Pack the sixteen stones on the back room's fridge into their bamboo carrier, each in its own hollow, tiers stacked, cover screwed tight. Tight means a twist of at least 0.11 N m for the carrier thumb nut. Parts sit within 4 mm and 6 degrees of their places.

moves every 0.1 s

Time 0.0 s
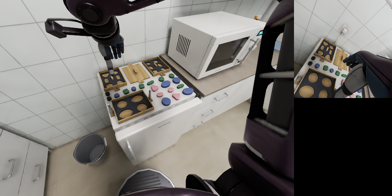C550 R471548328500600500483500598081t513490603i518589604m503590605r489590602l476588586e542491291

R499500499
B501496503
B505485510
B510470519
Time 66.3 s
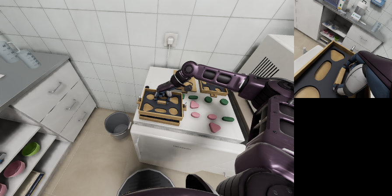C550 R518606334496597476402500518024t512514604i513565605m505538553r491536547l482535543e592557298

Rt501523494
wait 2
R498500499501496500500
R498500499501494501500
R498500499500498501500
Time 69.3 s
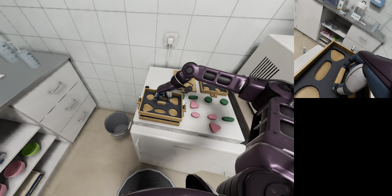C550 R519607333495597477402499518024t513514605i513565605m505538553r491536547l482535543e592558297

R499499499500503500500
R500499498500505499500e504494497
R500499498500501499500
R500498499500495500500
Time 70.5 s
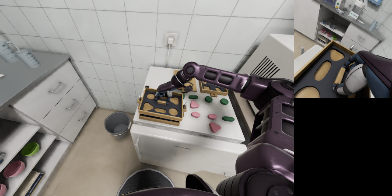C550 R519606334494597477402500521024t513514605i514565605m505538553r491536547l482535543e593557297

R496499498500492500500
R497499498500492499500
R497499498500498500500
R497499498500504500500
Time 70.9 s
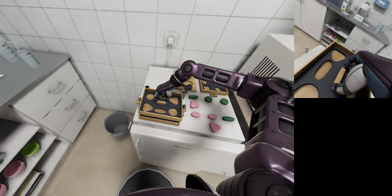C550 R518606334497597476401500514025t514513605i513564605m505538553r491536547l482535543e591557299

R498499499500508500500t500524494i502479495
R498499500500507500500
R498499501501502500500
R498499501501496500500
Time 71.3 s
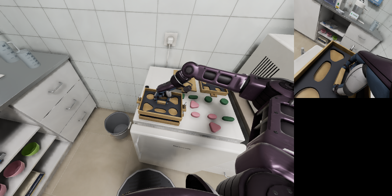C550 R518606334495597477402500521025t512513605i513564605m505538553r491536547l482535543e592557298

R498499501500493500500
R499499500500493500500
R499498499500498500500
R500498498500503500500
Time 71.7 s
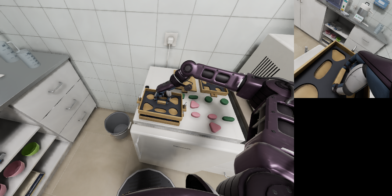C550 R518606334497597476401500514025t514513605i512564605m505538553r491536547l482535543e591557299

R500498498500504500500
Rt500525493
hold
hold
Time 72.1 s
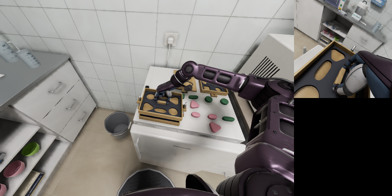C550 R518606334496597476402500517025t513514605i512564605m505538553r491536547l482535543e592557298

R499499499
hold
R500500499
hold
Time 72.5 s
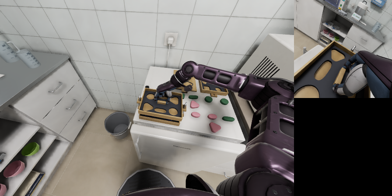C550 R518606334496597476402500517025t513514604i512565605m505538553r491536547l482535543e592557298

hold
hold
R499499499
R499500500499500499500i503477494
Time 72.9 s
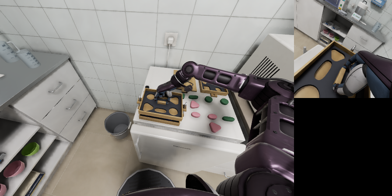C550 R519606334496597476402500517024t513514604i512565605m505538553r491536547l482535543e592557298

R499502500498500499500
hold
R499501499
hold
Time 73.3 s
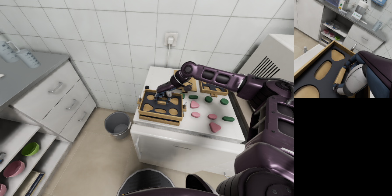C550 R519607334496597475402501517024t513514604i512565605m505538553r491536547l482535543e591558299

hold
hold
R499506499501500500500
R499512498502500500500t500518496i502483496
R499513498502500500500t500506499i501494499
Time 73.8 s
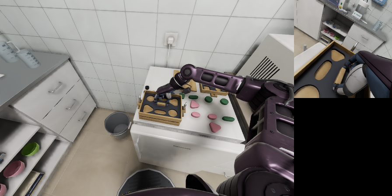C550 R519611334496597476402501518025t513514604i512565605m505538553r491536547l482535543e591559298

R499509498502500500500t500499500i500501500
Rt500497500i500503500
Rt500495500i500505500
Rt500495500i500505500m500499504r500499503l500499503
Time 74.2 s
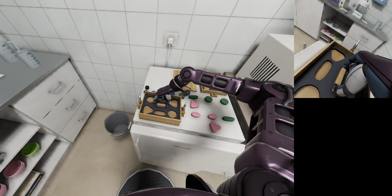C550 R518612334496597477402500518029t513511604i512568605m505538553r491536547l482535543e592560298

Rt500497500i500502500m500499506
Rt500499500i500499500m500499506r500498506l500498505
R500494500t500501500m500500505r500499503l500499503e501493500
R500484499
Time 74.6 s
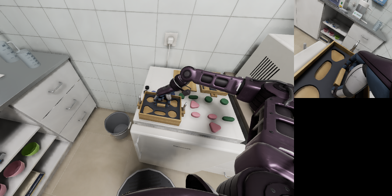C550 R519611334496597477402500518032t513508604i512570605m505536560r492534552l481533547e592559298

R499470499m500500502r500500502l501500501
R499457499l501500501
R499455499m500500501l501500501
R499460499r500500502l500500501
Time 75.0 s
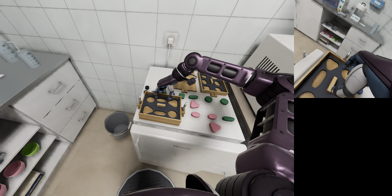C550 R519595334496597478402500518031t513509604i512570605m505536562r492534554l482533549e593553298

R499473499l500500502
R499487499
hold
hold
hold
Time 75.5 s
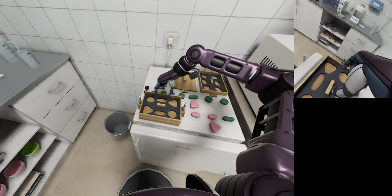C550 R519590334496597477402500518032t513509604i512570605m505537562r492534555l482533550e593551298

B500500496
B500500483
B500500465
R500499499 B500500450
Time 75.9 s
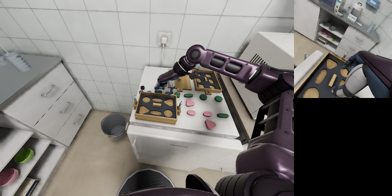C550 R519591334497597477402501518032t513509604i512570605m505537562r492534555l482533550e591551299

B500500439
B500500434
B500500436
B500500444
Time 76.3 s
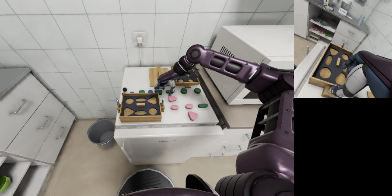C550 R519590334496597477402500518032t513509604i512570605m505537562r492534555l482533550e591551300

B500500458
B500500475
hold
hold
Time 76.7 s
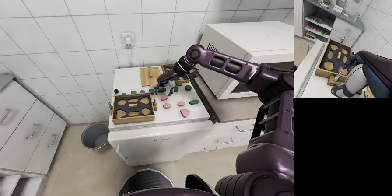C550 R519590334496597477402500518032t513509604i512570605m505537562r492534555l482533550e592551298

hold
hold
hold
R501502510503498500500t500491500i500510500
R502505522506495499500
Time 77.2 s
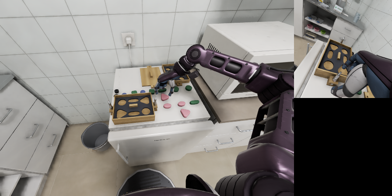C550 R519591335497598479401500517034t513508604i512571605m505537562r492534555l482533550e592551299

R504512534511489499500t500492500
R506519541516485498500
R507525543520482499500
R507528543521481501500
